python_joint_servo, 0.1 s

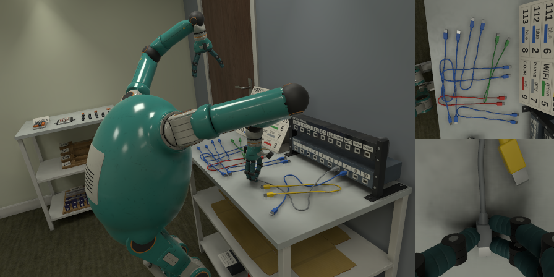R joints 113 72 -107 130 87 -61 -119, 368 -192 821, -4 1 -100, -95 -31 3, 7, tips 0 -13 144, 12 12 146, -12 11 146. L joints 146 71 -80 92 -64 111 40, 457 206 1235, 17 5 -98, 95 -27 15, 126, tips 0 75 145, 12 -74 147, -12 -74 147. Torso joints 424. Base. Camera -340 -1006 1413, 49 80 -35, 82 -56 -11
right.servo_j([1.979, 1.252, -1.870, 2.261, 1.527, -1.072, -2.075])
right.gripper.move(0.007)
right.move_thumb(0.000, -0.013, 0.144)
right.move_index(0.012, 0.012, 0.146)
right.move_middle(-0.012, 0.011, 0.146)
left.servo_j([2.554, 1.244, -1.397, 1.598, -1.115, 1.929, 0.698])
left.gripper.move(0.126)
left.move_thumb(0.000, 0.075, 0.145)
left.move_index(0.012, -0.074, 0.147)
left.move_middle(-0.012, -0.074, 0.147)
torso.move(0.424)
base.move(0.000, 0.000, 0.000)

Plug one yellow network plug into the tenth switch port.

right.gripper.move(0.000)
right.move_thumb(0.000, -0.012, 0.144)
right.move_index(0.012, 0.011, 0.146)
